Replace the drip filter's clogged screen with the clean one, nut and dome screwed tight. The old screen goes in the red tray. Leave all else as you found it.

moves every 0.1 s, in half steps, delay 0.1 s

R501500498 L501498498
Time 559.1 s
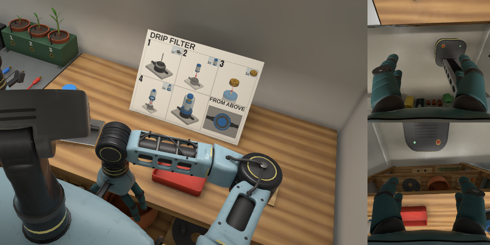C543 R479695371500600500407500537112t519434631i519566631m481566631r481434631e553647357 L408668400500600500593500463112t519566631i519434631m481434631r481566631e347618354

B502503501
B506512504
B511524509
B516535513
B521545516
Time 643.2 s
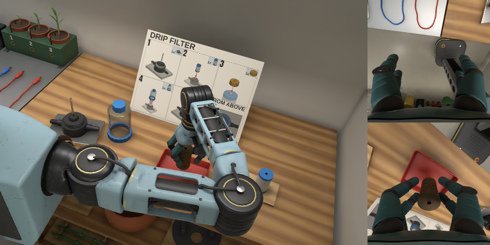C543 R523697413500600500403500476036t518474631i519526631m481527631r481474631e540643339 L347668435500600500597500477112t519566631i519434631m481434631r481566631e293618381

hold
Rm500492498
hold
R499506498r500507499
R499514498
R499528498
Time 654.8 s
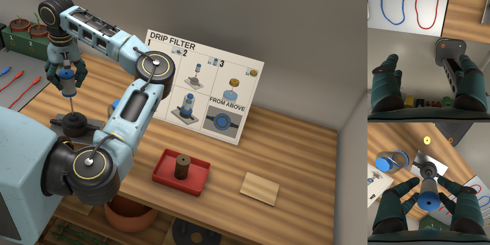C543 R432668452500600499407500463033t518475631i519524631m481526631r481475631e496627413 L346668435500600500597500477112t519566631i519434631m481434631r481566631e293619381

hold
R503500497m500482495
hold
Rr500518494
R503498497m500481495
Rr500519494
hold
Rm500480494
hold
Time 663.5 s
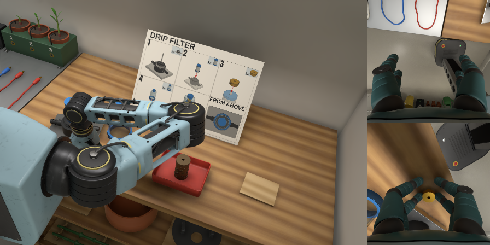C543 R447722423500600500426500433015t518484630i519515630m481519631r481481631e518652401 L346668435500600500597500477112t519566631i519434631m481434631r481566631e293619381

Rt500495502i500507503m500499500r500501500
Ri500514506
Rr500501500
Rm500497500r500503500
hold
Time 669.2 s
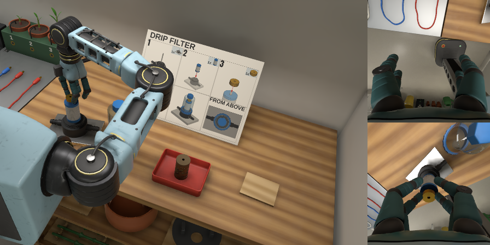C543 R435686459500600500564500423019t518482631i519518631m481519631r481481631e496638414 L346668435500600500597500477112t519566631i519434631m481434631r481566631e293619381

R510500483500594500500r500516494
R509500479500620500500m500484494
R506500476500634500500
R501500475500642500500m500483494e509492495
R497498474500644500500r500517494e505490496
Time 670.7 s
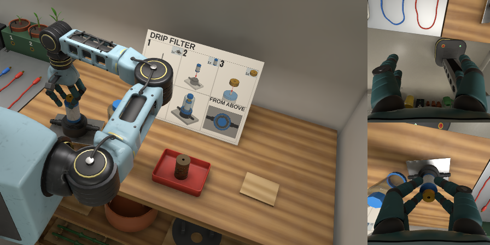C543 R429686452501600500404501528019t518482631i519518631m481519631r481481631e496633414 L346668435500600500597500477112t519566631i519434631m481434631r481566631e293619381

R485500513501646502500m500482493e477488506
R488498516501644502500e482488503
R493498519500644500500
R497498519500644500500m500481493
R502498520502644499500
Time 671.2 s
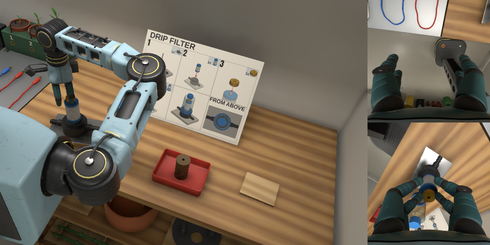C543 R426686454500600499461501592019t518482631i519518631m481519631r481481631e492630415 L346668435500600500597500477112t519566631i519434631m481434631r481566631e293619381

R505498519502644499500e492490500
R509498518502646499500m500481492r500519492e495484497
R515498517502646501500
R518498514502646499500m500480492
R522498511500644500500
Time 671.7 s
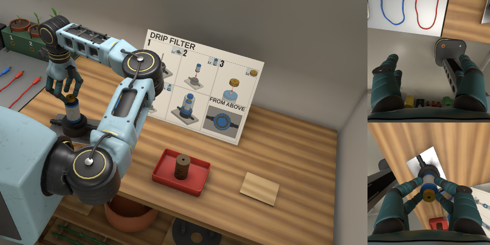C543 R427686459500600500563500578019t518482631i519518631m481519631r481482631e490628415 L346668435500600500597500477112t519566631i519434631m481434631r481566631e293619381

R523498506500642500500t500494500i500507500m500486493r500513494e509486493
R521498502500630500500t500487500i500514500m500494495r500505495e509484493
R520498498502610499500m500497496r500503496e509484493
R513498496500574500500i500508500m500499497r500501497
R507496496500540500500m500500498r500499498
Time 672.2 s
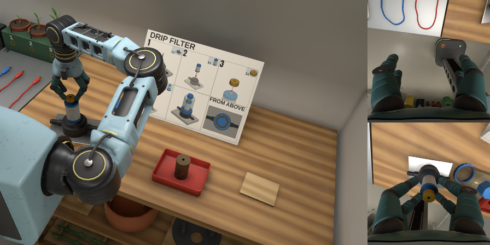C543 R431687461500600500600500497040t518472631i519528631m481520629r481480629e492626414 L346668435500600500597500477112t519566631i519434631m481434631r481566631e293619381

R503498497500516500500m500502499r500498499
R501498498500500500500m500504500r500496500
R498498499500472500500m500505501r500494502
R493498498500442500500m500507502r500492503
R488500493500406500500m500507502r500493502
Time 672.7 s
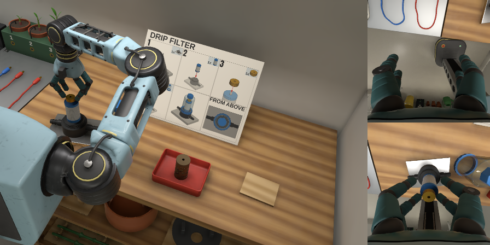C543 R432686461500600500599500483045t518469631i519531631m481524628r481476629e492625414 L346668435500600500597500477112t519566631i519434631m481434631r481566631e293619381

R484500488500380500500m500505502e493510504
R489500482500364500500m500503501e499510502
R494498477500358500500e506510500
R504498476500356500500e516512498
R511498478500356500500t500506500i500494500m500494500r500505500e518512497
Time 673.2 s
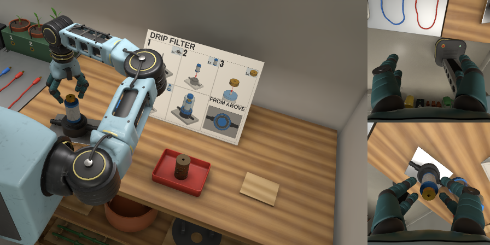C543 R429686459500600500583500556045t518469631i519531631m481530631r481470631e492628414 L346668435500600500597500477112t519566631i519434631m481434631r481566631e293619381

R512500484500354500500t500512500i500488500m500488500r500511500e516512498
R511500489500354500500t500512500i500488500r500511500e514514498
R509500493498354501500i500489499m500490500r500511500e508514500
R505500496500354500500t500505500i500494499m500496500r500504500e504512501
R501498498500356500500i500496500m500496500r500504500
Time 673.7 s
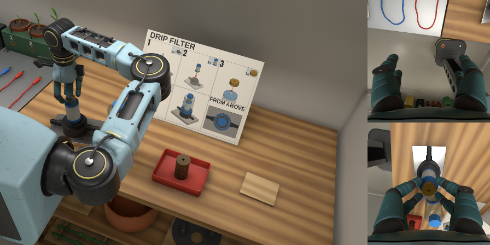C543 R431686456500600500499500600022t518481631i519519631m481519631r481480631e495630414 L346668435500600500597500477112t519566631i519434631m481434631r481566631e293619381

R501498498500356500500t500504499i500495499m500495499r500504499
R501500498500354500500t500510496i500484494m500484494r500516494
R501500498500354500500t500503499i500496499m500496499r500504499e497510503
R501500498500354500500t500497502i500504502m500503502r500497502
R501498498500354500500i500509503m500508503
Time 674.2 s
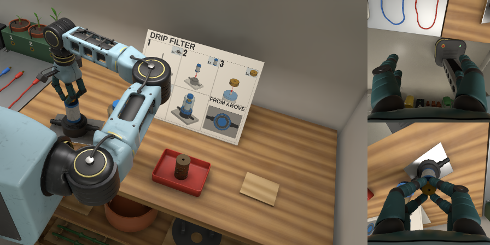C543 R431686456500600500416500554002t518490629i519508628m481509628r481491628e495633414 L346668435500600500597500477112t519566631i519434631m481434631r481566631e293619381

R501498498500354500500i500507502m500507502r500495502
R501498498500354500500t500499500i500503501m500503501r500498501e495506504
R501500498501354498500
R501500498502354499500i500499500m500499500
R501500498502354499500
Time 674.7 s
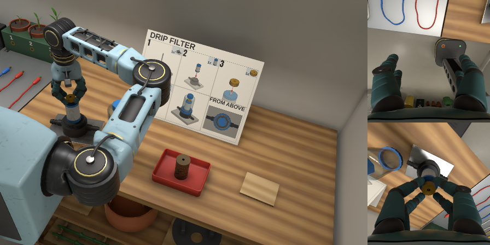C543 R431686456500600499408500460016t518485631i519516631m481516631r481484631e495634415 L346668435500600500597500477112t519566631i519434631m481434631r481566631e293619381

R501498498500356500500e500504500
R501498498500356500500
R501498498500354500500
R501498498500354500500
R501500498502356499500t500505500i500494500m500494500r500506500e502504499
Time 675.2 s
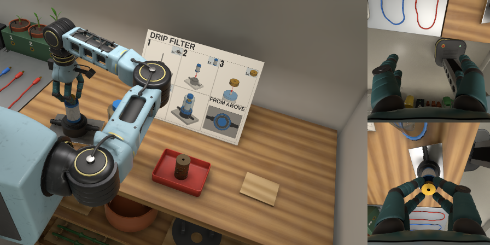C543 R431686456500600500483500401015t518485631i519516631m481516631r481484631e495636415 L346668435500600500597500477112t519566631i519434631m481434631r481566631e293619381

R501500498502370499500
R501500498502390499500t500505500i500494500m500494500r500506500
R501498498500426500500t500505500i500494500m500494500r500506500
R501498498500458500500t500505500i500494500m500494500r500506500
Rt500505500i500499500r500501500
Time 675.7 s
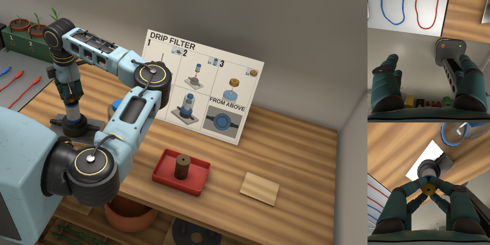C543 R431686456500600500562500421003t518490631i519510632m481509631r481490632e495637415 L346668435500600500597500477112t519566631i519434631m481434631r481566631e293619381

Rt500506497i500490495m500491495r500510495
Rt500518490i500471483m500473483r500528483
Rt500527482i500460469m500462470r500540470
R501498498500506500500i500462470
R501498498500530500500t499517489i500471479m500471480r500529480
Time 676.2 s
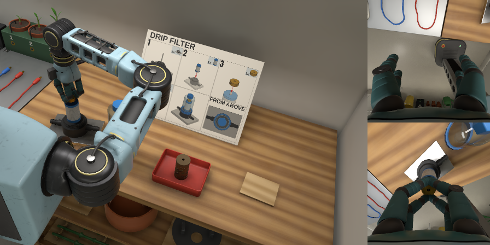C543 R431686456500600500568500426000t520498629i519503630m481503630r481497629e495637415 L346668435500600500597500477112t519566631i519434631m481434631r481566631e293619381

R501498498500560500500t499512494i500478486m500479487r500521487
R501498498500594500500t498507497i500483491m500484492r500515492e498496501
R501498498500618500500t499506498i500484492m500486493r500514493
R501498498500634500500t499507497i500484491m500485492r500514492e496492501
R501500498500642500500t499509496i500483491m500484491r500516491
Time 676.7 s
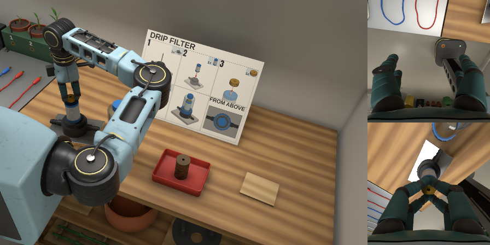C543 R431686456500600500532500405000t520497629i519504631m481503631r481497630e495637415 L346668435500600500597500477112t519566631i519434631m481434631r481566631e293619381

R501500498500644500500t499510495i500483490m500483490r500517490e499488498
R501498498500646500500t499509495r500516491
R501500498500646500500i500483491m500484491
R501500498500646500500t499509496i500484491r500515492
R501498498500644500500t499508496m500485492e501492498
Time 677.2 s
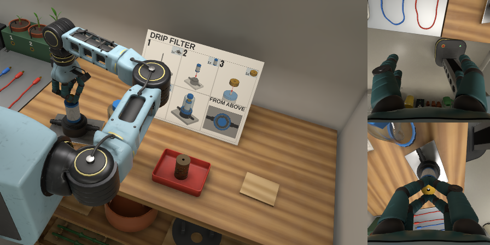C543 R431686456501600500440500420000t520497629i519503631m481503630r481497630e495635415 L346668435500600500597500477112t519566631i519434631m481434631r481566631e293619381

R501500498500644500500
R503500497500644500500
R503500497500646500500
R503500495500646500500i500485492e501488498
R501500496500646500500
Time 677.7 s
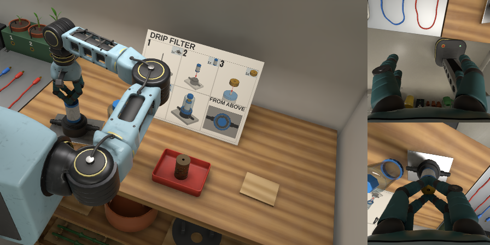C543 R431686456500600499400500505000t520497629i519503631m481503631r481497630e495634415 L346668435500600500597500477112t519566631i519434631m481434631r481566631e293619381

R501500496500646500500r500514492
R501500496500644500500
R501500496500644500500e499490498
R501500496500644500500
R501500496500646500500
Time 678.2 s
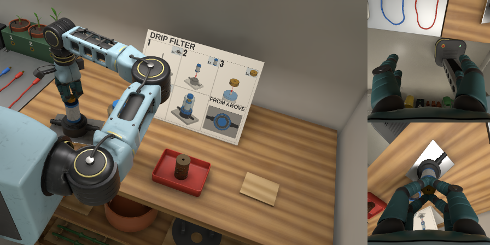C543 R431686456500600499449501586000t520498629i519504631m481503631r481497630e495632414 L346668435500600500597500477112t519566631i519434631m481434631r481566631e293619381

R501500496500646500500m500485491e498488499
R501500496500646500500
R501500496502644499500
R501500496502644499500m500485492e499484496
R501500498502644499500
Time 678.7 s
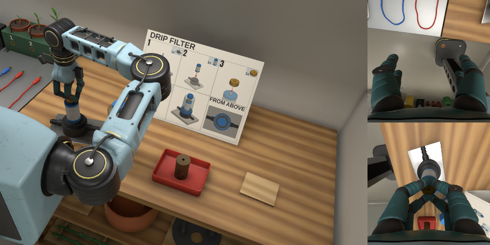C543 R431686456500600499544501590000t520498629i519504631m481503630r481498630e495629414 L346668435500600500597500477112t519566631i519434631m481434631r481566631e293619381

R501500498501646502500
R501500498501644502500t499507497r500513493e497482497
R501500498501630502500t499502499i500490494m500491495r500507496
R501500498500610500500t499494501i500502498m500503499r500496500
R499500496500574500500t499488501i500511500m500512500r500488501
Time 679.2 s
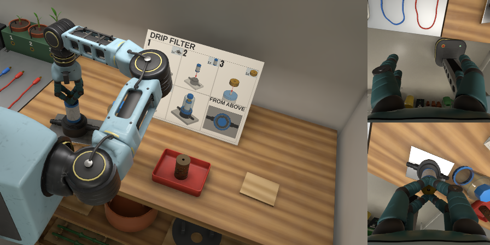C543 R431686456500600500597500523000t520498629i519504631m481503630r481497630e495626413 L346668435500600500597500477112t519566631i519434631m481434631r481566631e293619381

R499498496500536500500t499487502i500513501m500513501r500487502
R501498498500488500500t499488502i500513502m500514502r500486502
R503498497500446500500t499495501i500511501m500510501r500492501
R503498497500408500500t500499500i500505501m500503501r500498500e501508502
R501500498500380500500t500502500i500499500m500499500r500501500
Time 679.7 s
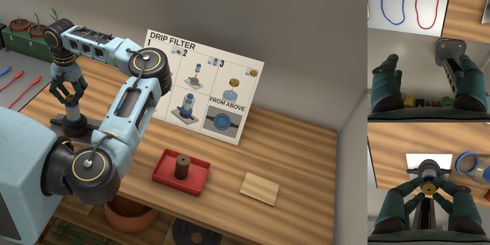C543 R431686456500600500600500494018t519483631i519517631m481517631r481483631e494626413 L346668435500600500597500477112t519566631i519434631m481434631r481566631e293619381

R499500498500364500500m500497500
R499500498500356500500
R501498498500354500500r500501500e499514504
R504498499500354500500i500499500
R503498497500354500500
